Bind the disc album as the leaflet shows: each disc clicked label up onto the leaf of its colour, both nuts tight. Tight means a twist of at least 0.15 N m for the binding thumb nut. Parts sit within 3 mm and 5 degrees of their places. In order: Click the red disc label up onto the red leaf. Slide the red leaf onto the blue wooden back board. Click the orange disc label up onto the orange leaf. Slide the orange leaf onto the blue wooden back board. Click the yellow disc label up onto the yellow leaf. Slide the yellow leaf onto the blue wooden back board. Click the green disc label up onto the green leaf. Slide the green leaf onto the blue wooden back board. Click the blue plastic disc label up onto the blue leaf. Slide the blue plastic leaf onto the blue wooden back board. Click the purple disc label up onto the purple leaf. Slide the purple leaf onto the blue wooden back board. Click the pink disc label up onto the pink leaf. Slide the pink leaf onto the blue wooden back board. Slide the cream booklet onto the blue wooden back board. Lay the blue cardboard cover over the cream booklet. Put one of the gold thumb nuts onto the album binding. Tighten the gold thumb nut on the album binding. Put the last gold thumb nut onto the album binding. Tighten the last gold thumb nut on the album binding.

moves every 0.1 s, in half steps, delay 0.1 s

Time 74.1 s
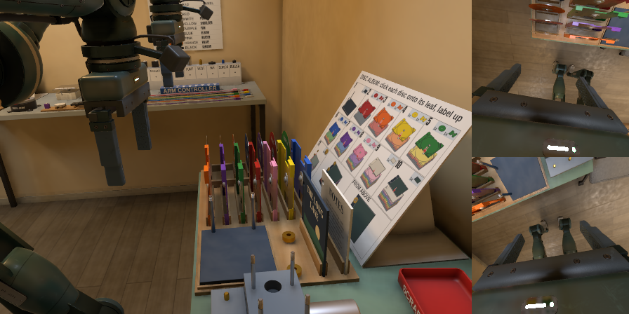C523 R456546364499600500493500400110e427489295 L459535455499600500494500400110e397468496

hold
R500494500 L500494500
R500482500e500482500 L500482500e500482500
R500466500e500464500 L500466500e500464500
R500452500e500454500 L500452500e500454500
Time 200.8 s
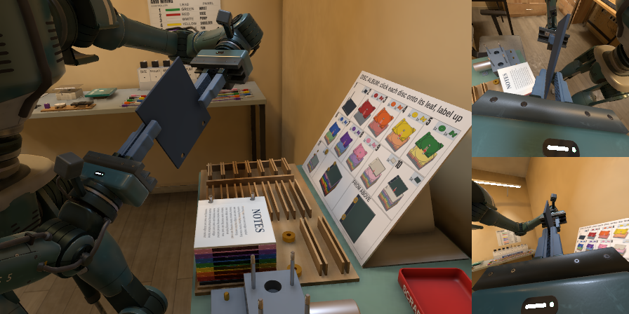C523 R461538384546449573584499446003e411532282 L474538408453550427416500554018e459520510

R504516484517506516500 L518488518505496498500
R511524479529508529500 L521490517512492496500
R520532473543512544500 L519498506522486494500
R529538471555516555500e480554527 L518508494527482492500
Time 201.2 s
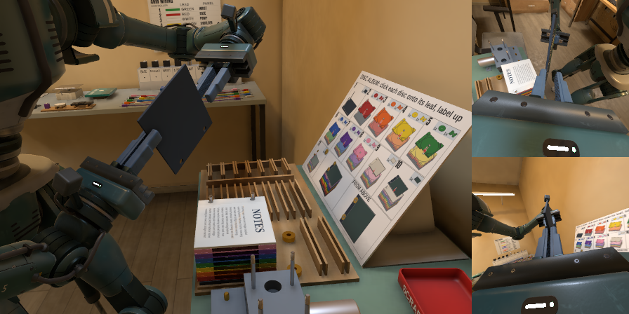C523 R462541381555447565581515443003e409536283 L478536412456554428414499552018e458518511

R534542471560518559500e483554530 L514514488529480493500
R534544471560518559500e481548529 L512516486529480493500
R534548471562518560500e478542528 L512516486532480491500
R531548472562518560500e481536525 L512514486532480491500
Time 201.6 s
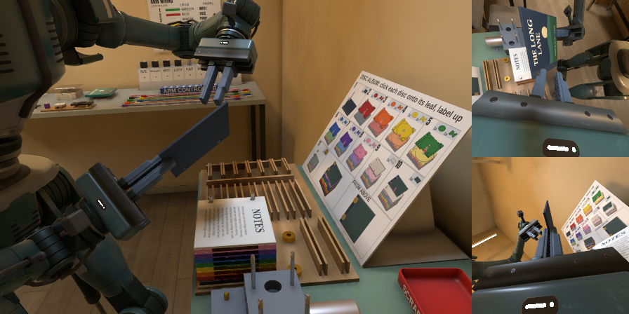C523 R468549375580453538561562450003e404547289 L481538410467568435408494540018e462516509

R529552473560518559500e485530522 L512514486532480491500
R526556478555516555500e488524519 L514516488532480491500
R525560487543512544500e494518519 L514514488529480493500
R521562496529508529500e499516519 L512514488529480493500
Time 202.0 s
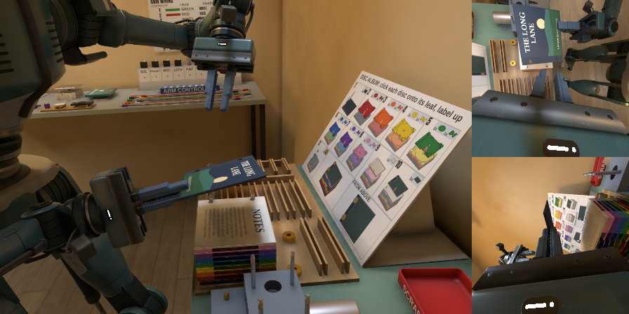C523 R475562368599487508514598486003e401553294 L484541407482586452403493522018e469515502

R517556501515504515500e501514518 L512514488532480491500
R510548502e501512513 L511514489532480491500
R506530502 L511512489529482493500
R501516503 L510510491526482494500
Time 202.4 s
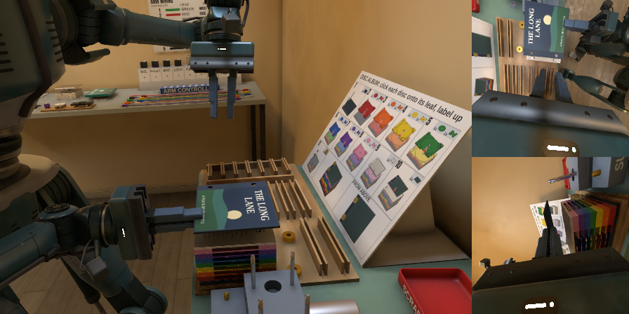C523 R479574368600500503500600500003e401556297 L487544405494595471400495506018e477514492

R500506500 L507506494519488495500
L504504495512494496500
L503502499505496498500
L500502500503498499500
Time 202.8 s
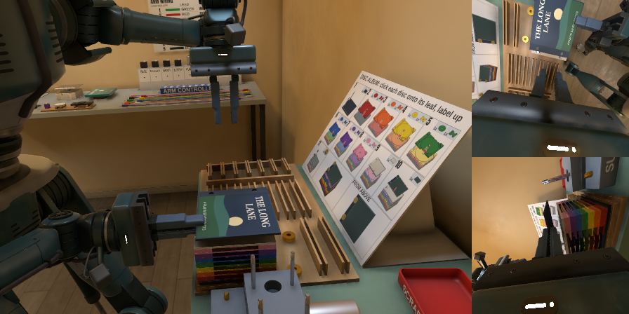C523 R479576368600500503500600500003e401557298 L488546403500599485400499497018e482512483

hold
hold
hold
R499498502 L511502489499486502520
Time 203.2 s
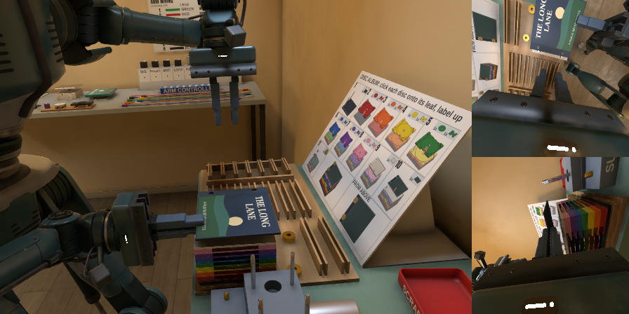C523 R479576368600500503500600500003e401557298 L488546403500599487400500496018e482512483

R498498504497500501500 L525506476501470503500
R500496506494500500500 L545514458505448504500
R499494508492500499500 L562520444504430506500
R500492511489500500500 L572522435504418506500
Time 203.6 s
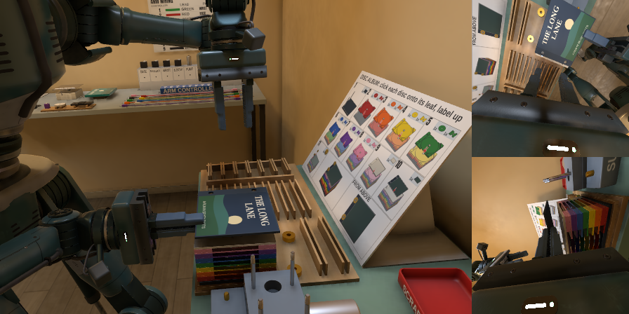C523 R479576369600500503500600497003e401557298 L494548398501599488404498474038e484513477

R500490511489500500500 L577522430507410505500
R499492508492500499500 L577524430507408505500
R498496506494500500500 L577526428506408507500e505494400
R498500504496500498500 L575528429504410506500e500486396
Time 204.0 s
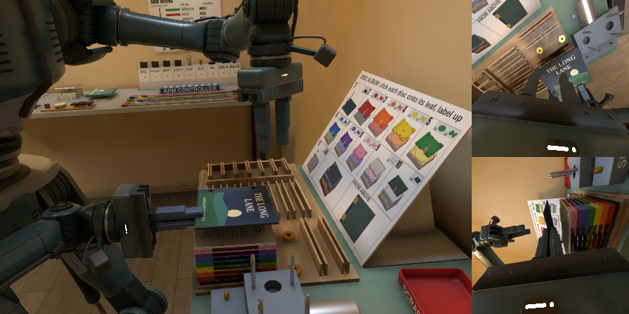C523 R479574371600500503500599490003e402557299 L510553384502600495439497421038e488514457

R501504503 L568532435505418504500
R499510502 L554554449504436502500
R500514500 L538578466502454501500
R500514500 L522602483500476500500
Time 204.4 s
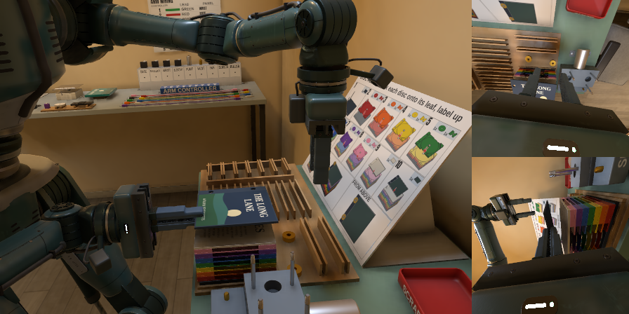C523 R478575372600500503501599488003e402558300 L524561370500600500493500400038e486512435

R499512502 L509614493500492500500
R499510502 L503604499
R500508500 L500584500
L499552502
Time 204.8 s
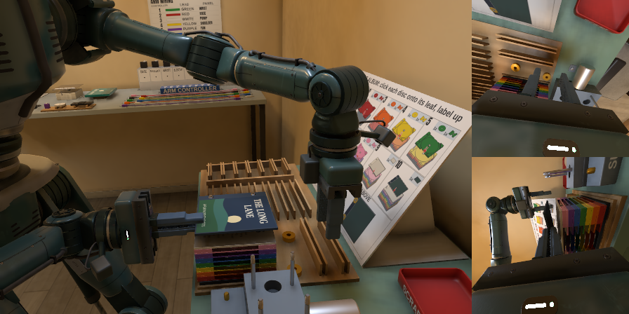C523 R478578372600500503500599488003e402559301 L527583368499600501504501400038e482521428

L500526500
L502510501
L500504500
L500502500
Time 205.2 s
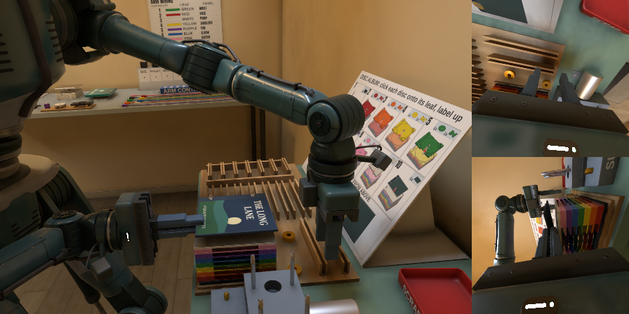C523 R478578372600500503500599488003e402559301 L527590368499600500504500400038e480524426

hold
hold
L483502499
L466506499
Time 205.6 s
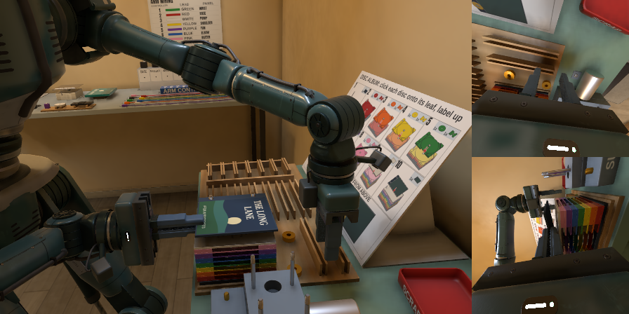C523 R478578372600500503500599488003e402559301 L526591368500600500504500400038e480524426

L452516500e505518535
L445528497
L458538498
L474542500
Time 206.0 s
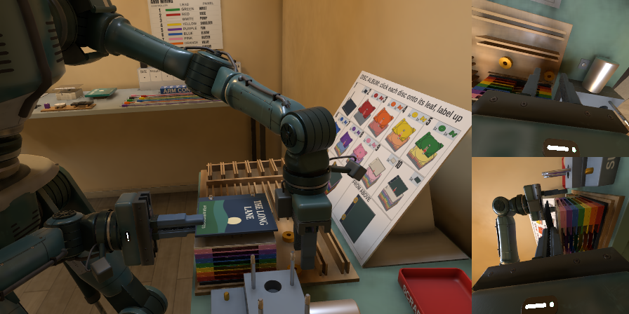C523 R478578372600500503500599488003e402559301 L516595368500600500504500400038e481528433

L487532499
L494520500500500500462
L500508500
hold
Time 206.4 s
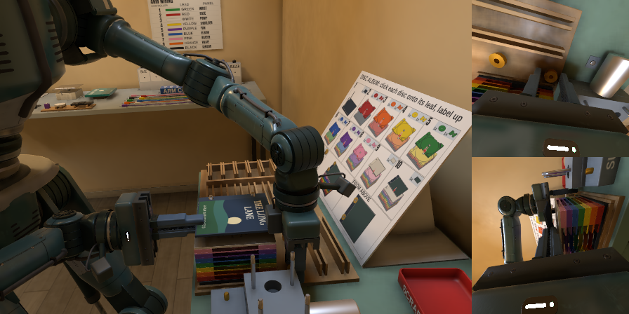C523 R478578372600500503500599488003e402559301 L513601368500600500504500400032e479532433

hold
hold
hold
L500498500
L500488500500498500500
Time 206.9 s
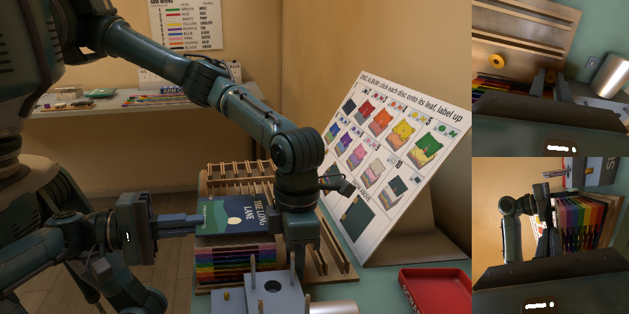C523 R478578372600500503500599488003e402559301 L514601368500600500504500400022e479532433

L500474500500496500500
L500446500500488500500
L497418501500478500500
L496396505500462500500e523460518
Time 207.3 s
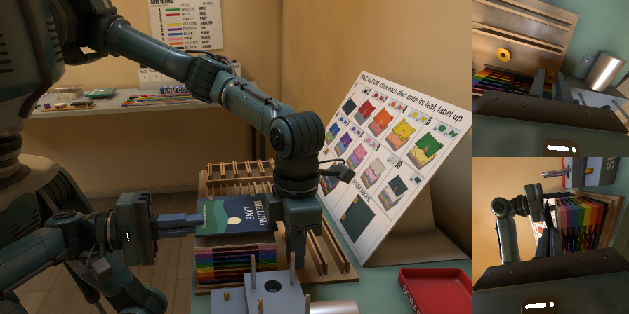C523 R478578372600500503500599488003e402559301 L514593367500600500510500401022e480530434

L489392511502450501500
L469410528501444503500
L443436548499442502500
L423466570499442502500
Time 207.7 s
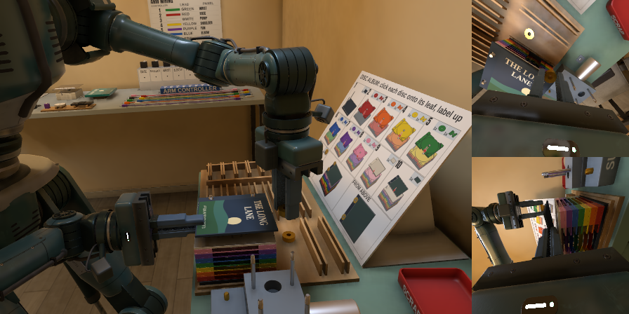C523 R478578371600500503500599488003e402559301 L509572372500600500546500411022e484524441

L408484581502440501500e498514594
L401492587501440503500e493508595
L405496584501442503500e486510585
L422504569501452503500
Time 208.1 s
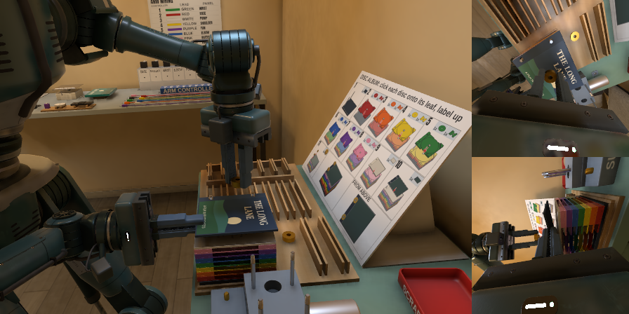C523 R478578372600500503500599488003e402559301 L490568389501600500579499439022e484527460

L443510550501466503500
L468514526501482503500
L487514510501492503500
L497510503
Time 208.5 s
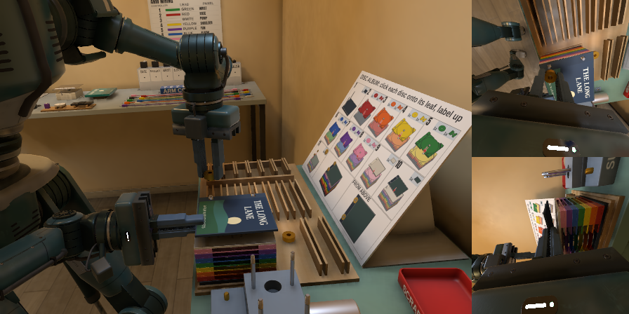C523 R478578372600500503500599488003e402559301 L479570397500600500591500457022e480530471

hold
hold
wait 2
L498508499
L498518499
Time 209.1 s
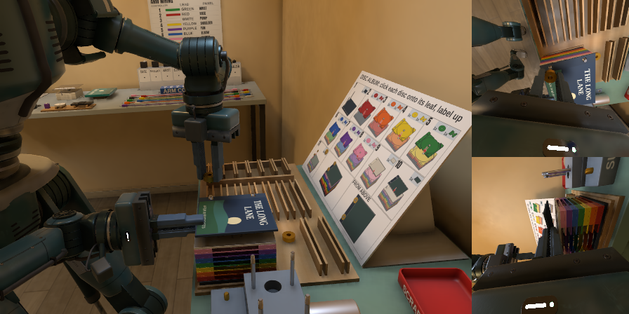C523 R478578372600500503500599488003e402559301 L479571398499600500591501458022e480531471

L499528497
L499532497
L498530499
L500526500
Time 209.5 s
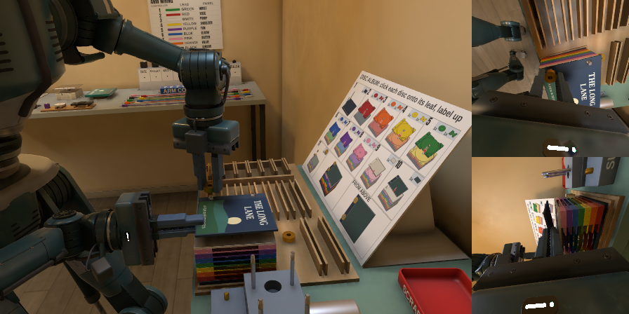C523 R478578372600500503500599488003e402559301 L479577397499600500591501458022e479533472

L502518501
L500512500
hold
R500498500500500500500
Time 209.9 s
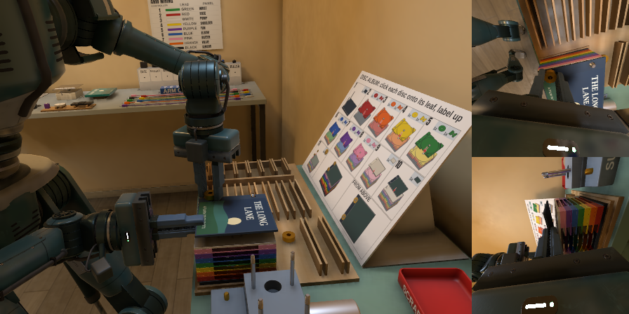C523 R478579371600500503500599488003e402559301 L479580397499600500591501458022e478534472

hold
hold
R500500500501500498514 L500502500501546498500
R500500500501500498506 L500500500501592498500e512476503
